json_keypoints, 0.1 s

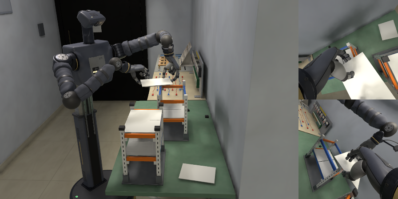R 438 90 427, 19 41 -89, 14 89 44, 40, tips 15 19 124, 24 74 125, 6 74 125, -10 40 66, -21 39 60. L 548 197 430, -28 -38 -88, -59 -66 47, 40, tips 15 -19 124, 24 -74 126, 7 -74 125, -10 -40 66, -21 -39 60. Base. Camera 1543 -1036 903, -64 68 -36, 74 67 -4
{"right": {"points": [415.3, 40.6, 534.3, 434.2, 63.4, 414.1, 442.4, 117.0, 440.8], "thumb": [15.1, 18.9, 124.4], "index": [23.6, 74.3, 125.2], "middle": [6.4, 74.3, 124.9], "ring": [-9.6, 40.2, 66.0], "little": [-21.0, 39.4, 59.9]}, "left": {"points": [581.3, 242.3, 535.5, 530.4, 176.9, 443.7, 565.8, 216.7, 415.5], "thumb": [14.5, -19.1, 124.2], "index": [23.7, -74.3, 125.6], "middle": [6.8, -74.4, 125.2], "ring": [-10.0, -40.1, 66.1], "little": [-21.1, -38.8, 59.8]}, "base": [0.0, 0.0, 0.000]}

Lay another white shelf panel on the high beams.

{"right": {"points": [416.2, 41.3, 534.4, 436.6, 71.3, 417.8, 442.6, 111.6, 438.1], "thumb": [11.3, 29.0, 122.9], "index": [23.5, 74.1, 125.2], "ring": [-9.6, 40.3, 65.5], "little": [-20.8, 39.4, 60.0]}, "left": {"points": [579.7, 239.9, 535.1, 532.6, 179.1, 440.3, 559.0, 208.6, 418.9], "thumb": [14.6, -19.2, 124.2], "index": [22.9, -68.3, 125.2], "middle": [6.2, -69.4, 124.2], "ring": [-10.0, -40.3, 65.7], "little": [-20.9, -39.2, 59.7]}, "base": [0.0, 0.0, 0.027]}
